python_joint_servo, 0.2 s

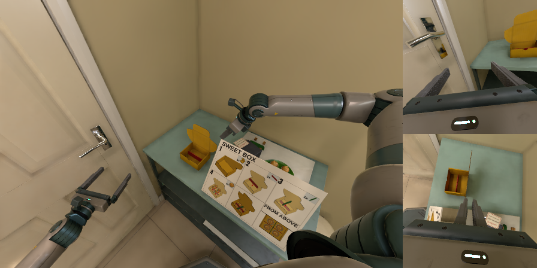R joints 88 65 -102 117 -110 53 25, 611 -309 227, 41 24 -88, 55 -84 2, 15. L joints 4 47 -33 109 -19 -10 -126, 625 239 131, 87 -46 -18, -48 -87 -11, 128. Torso joints 804. Base. Camera 133 -27 754, 69 -23 -69, -32 -95 0
right.servo_j([1.540, 1.139, -1.775, 2.050, -1.923, 0.919, 0.436])
right.gripper.move(0.015)
left.servo_j([0.067, 0.815, -0.575, 1.908, -0.334, -0.174, -2.196])
left.gripper.move(0.128)
torso.move(0.804)
base.move(0.000, 0.000, 0.000)

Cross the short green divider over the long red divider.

right.servo_j([1.494, 1.294, -1.770, 1.984, -1.821, 0.776, 0.183])
left.servo_j([0.068, 0.815, -0.576, 1.908, -0.334, -0.175, -2.196])
